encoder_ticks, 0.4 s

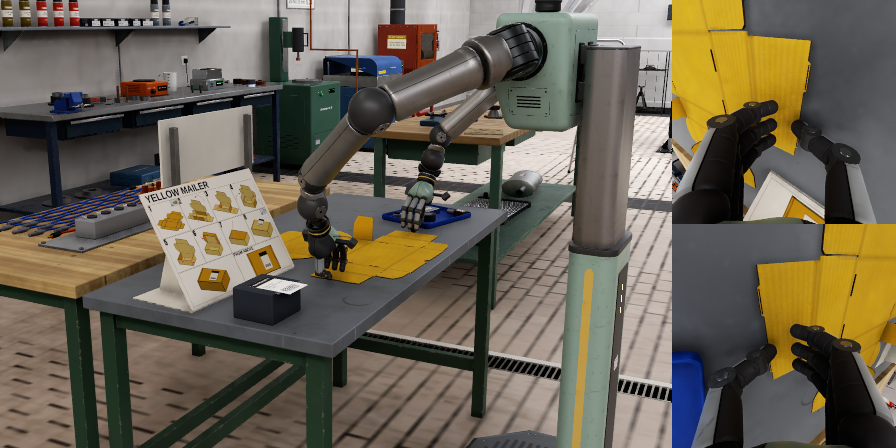R joints 69 50 -115 74 -29 24 28, 522 -277 26, 5 52 -85, -4 85 52, 16, tips 0 -18 145, 23 16 147, 0 16 146, -23 16 146. L joints 63 52 -104 78 -34 17 27, 515 256 26, 7 -52 -85, 1 86 -52, 16, tips 0 18 145, 23 -16 146, 0 -16 147, -23 -16 147. Torso joints 877. Base. Camera -502 2035 661, 48 -85 -24, -87 -49 0
2834,2618,739,2894,1716,2321,2371,16,0,-18,145,23,16,147,0,16,146,-23,16,146,2765,2634,860,2934,1659,2244,2357,16,0,18,145,23,-16,146,0,-16,147,-23,-16,147,877,0,0,2048

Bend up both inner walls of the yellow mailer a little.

2810,2625,756,2860,1743,2407,2354,16,0,-17,145,23,16,147,0,17,147,-23,16,146,2743,2644,875,2907,1687,2330,2334,17,0,18,145,23,-16,146,0,-15,147,-23,-16,146,876,0,0,2048
